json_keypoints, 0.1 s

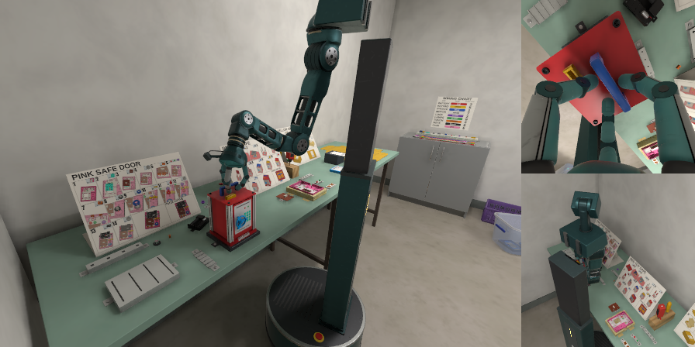R 273 355 207, 14 -1 -99, 26 -96 5, 31, tips 0 -23 152, 21 12 153, -21 12 153. Base. Camera -203 1007 559, 45 -82 -35, -88 -48 1
{"arm": {"points": [257.1, 356.2, 325.5, 266.7, 379.2, 205.4, 280.0, 330.2, 207.8], "thumb": [0.0, -23.3, 152.5], "index": [20.8, 12.0, 152.7], "middle": [-20.7, 12.0, 152.7]}, "base": [0.0, 0.0, 0.000]}

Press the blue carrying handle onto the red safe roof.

{"arm": {"points": [253.0, 355.3, 348.9, 261.9, 381.5, 228.7, 276.8, 326.6, 231.3], "thumb": [0.0, -28.8, 152.5], "index": [25.3, 14.5, 152.7], "middle": [-25.2, 14.4, 152.7]}, "base": [0.1, 0.0, 0.000]}
